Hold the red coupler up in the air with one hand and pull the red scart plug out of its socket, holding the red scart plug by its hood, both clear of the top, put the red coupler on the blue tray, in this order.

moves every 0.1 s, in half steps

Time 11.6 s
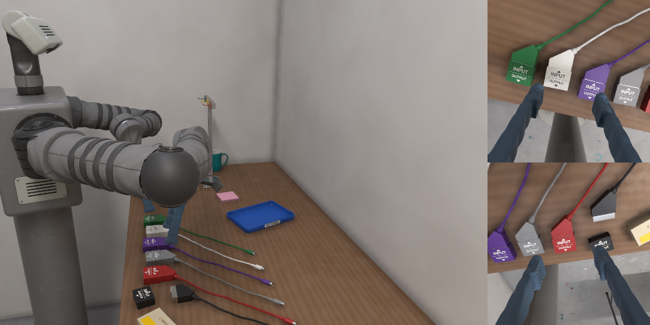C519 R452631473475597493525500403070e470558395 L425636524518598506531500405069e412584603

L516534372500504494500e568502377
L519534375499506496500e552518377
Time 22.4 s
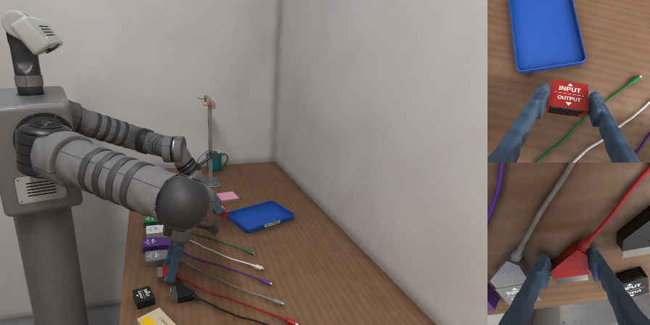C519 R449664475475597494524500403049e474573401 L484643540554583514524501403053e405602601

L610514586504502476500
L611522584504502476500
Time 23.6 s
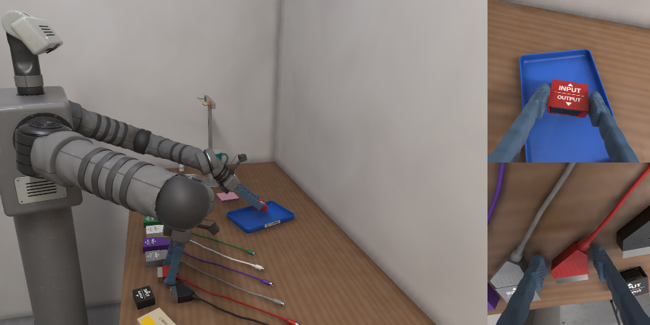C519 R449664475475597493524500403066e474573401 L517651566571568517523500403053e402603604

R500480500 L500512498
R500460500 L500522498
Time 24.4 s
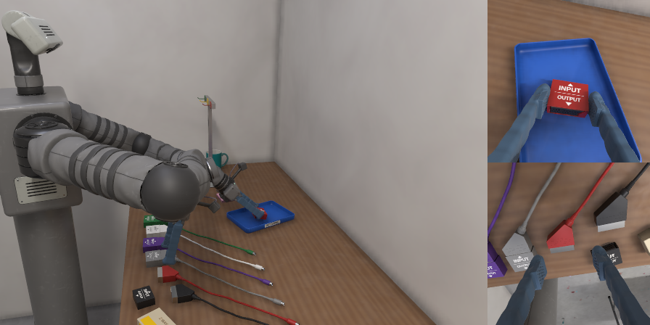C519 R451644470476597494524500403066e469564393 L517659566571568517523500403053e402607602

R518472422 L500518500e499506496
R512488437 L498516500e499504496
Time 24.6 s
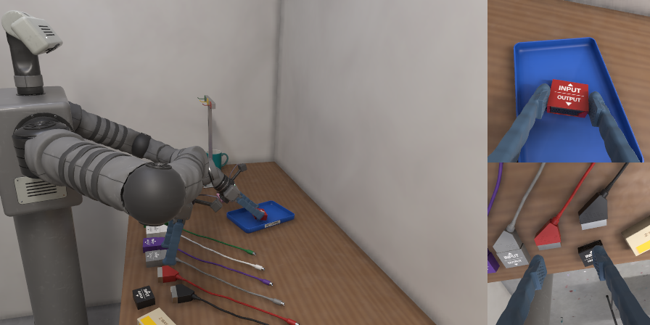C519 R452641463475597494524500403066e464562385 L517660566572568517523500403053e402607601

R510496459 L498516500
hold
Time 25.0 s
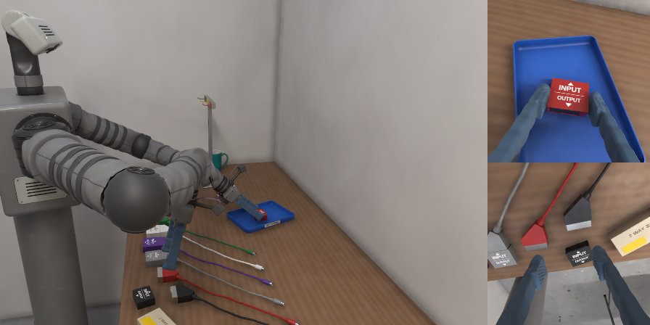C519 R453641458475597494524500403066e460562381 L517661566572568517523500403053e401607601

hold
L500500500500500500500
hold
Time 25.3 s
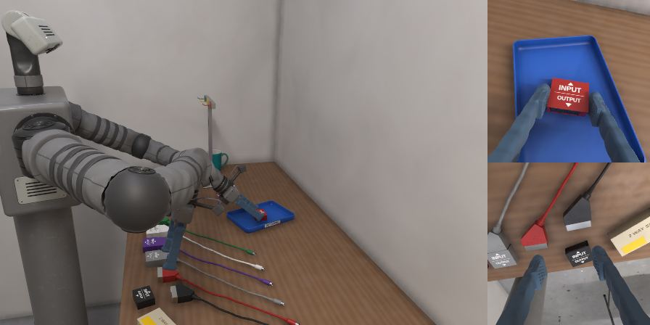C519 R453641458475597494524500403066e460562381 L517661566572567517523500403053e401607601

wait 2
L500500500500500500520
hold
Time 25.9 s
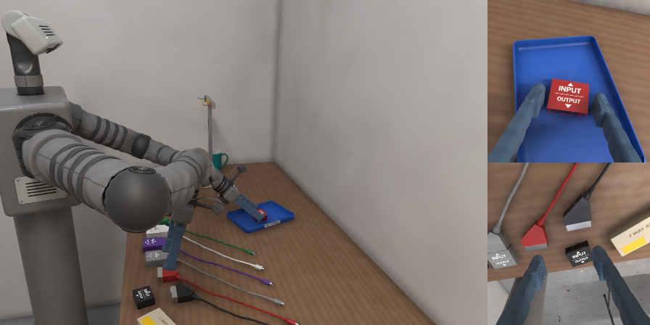C519 R453641458475597493524500403066e460562381 L517661566572567517523500403074e401607601

hold
L498496500
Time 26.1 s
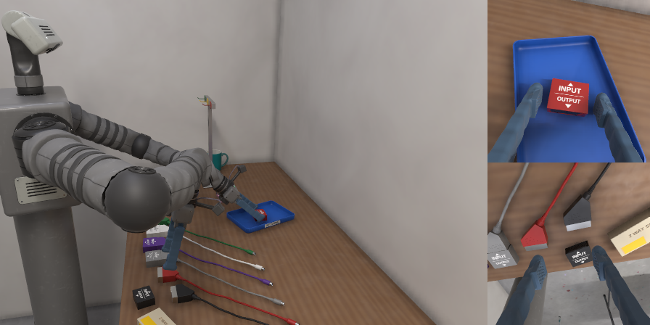C519 R453641458475597493524500403066e460562381 L517661566572568517523500403074e401607601

L494492499500500502500
L488472499
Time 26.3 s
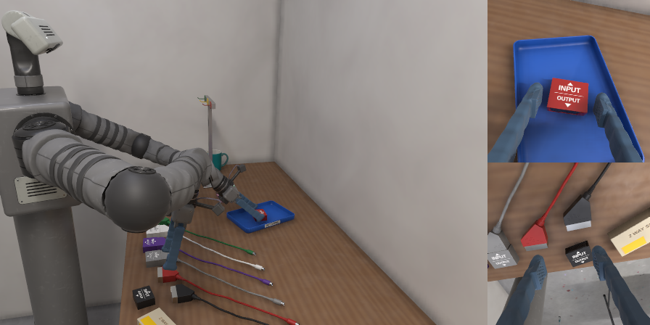C519 R453641458475597493524500403066e460562381 L516660565571568517523500403074e401607602

L482450498
L475426494
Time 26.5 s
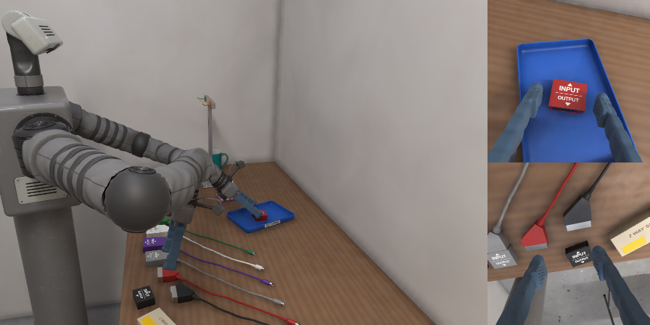C519 R453641458475597494524500403066e460562381 L514655565571568517523500403074e401606603

L469410492e497468528
L469408492
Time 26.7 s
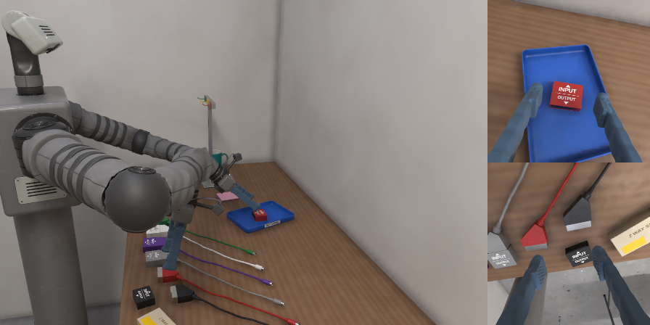C519 R453641458475597494524500403066e460562381 L512647564571568517523500403074e400604605

L472416495
L479436495
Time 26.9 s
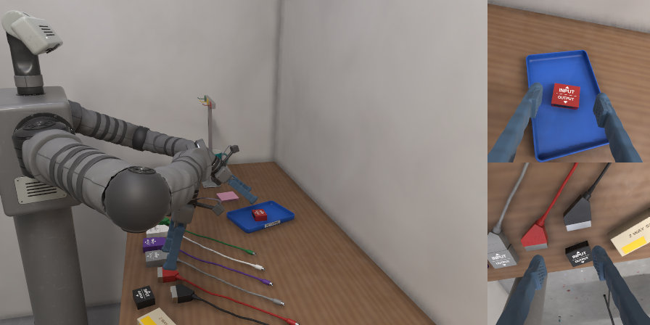C519 R453641458475597494524500403066e460562381 L509640564572568517523500403074e400601608

L486454497
L492476498
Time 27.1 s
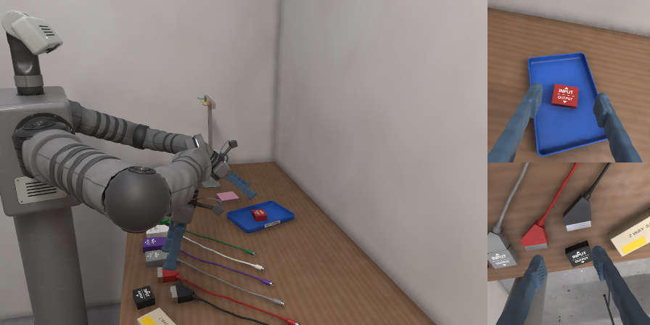C519 R453641458475597494524500403066e460562381 L508637564571568517523500403074e400600609

hold
hold
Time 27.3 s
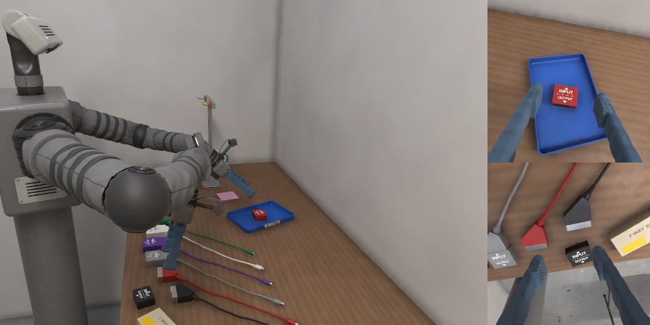C519 R453641458475597494524500403066e460562381 L508636564571568517523500403074e400599609

hold
hold
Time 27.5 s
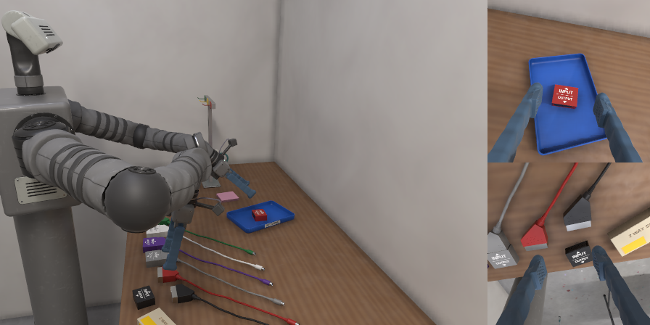C519 R453641458475597493524500403066e460562381 L508636564571568517523500403074e400599609

hold
hold
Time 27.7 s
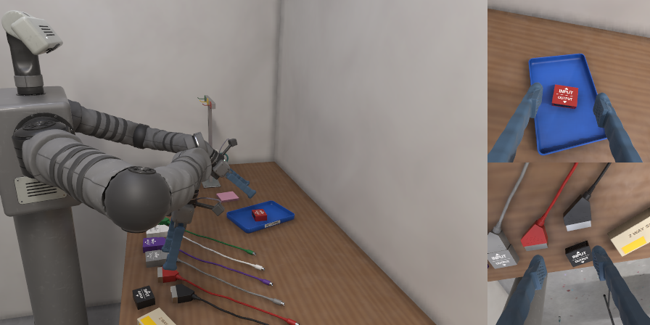C519 R453641458475597493524500403066e460562381 L508636564571568517523500403074e400599609

hold
hold
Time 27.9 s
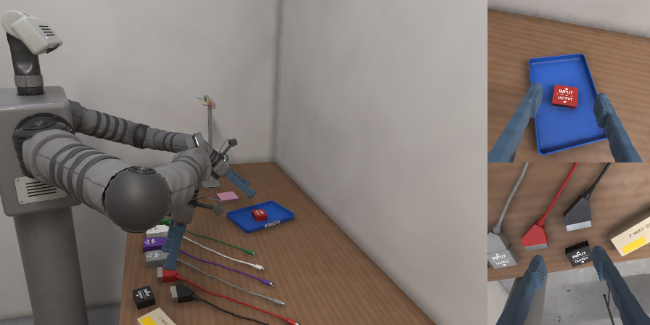C519 R453641458475597493524500403066e460562381 L508636564571568517523500403074e400599609

done
